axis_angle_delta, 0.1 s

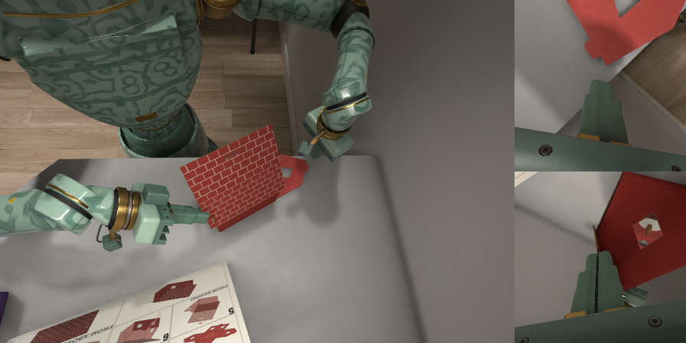R 524 68 118, 22 80 -55, -83 -14 -54, 0. L 443 378 33, 0 2 -100, -98 -19 -1, 0. Base. Camera 664 85 632, -34 21 -92, 36 93 8

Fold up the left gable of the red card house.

right position: 0.0 0.0 -0.2; rotation: -0.95 0.30 -0.02 0.6; gripper: 0.0
left position: -0.1 0.1 -1.7; rotation: 0.56 0.80 0.20 1.2
base: 0.0 0.0 0.0
